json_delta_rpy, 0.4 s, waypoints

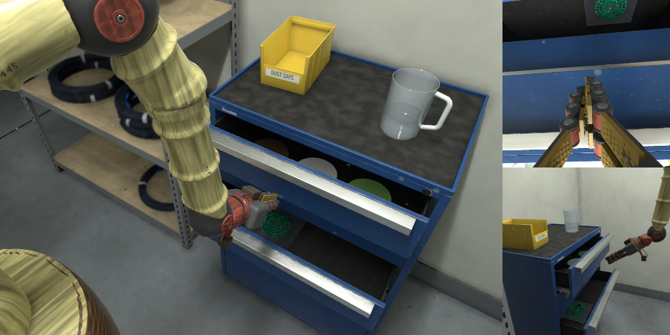R 610 -178 358, 79 -4 -61, 6 100 0, 0. Camera 56 -466 1081, 61 38 -70, 54 -84 1

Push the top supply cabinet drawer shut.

{"arm": {"position": {"x": 50.6, "y": -27.0, "z": -25.3}, "rotation": {"roll": -0.8, "pitch": -3.0, "yaw": 3.8}}}
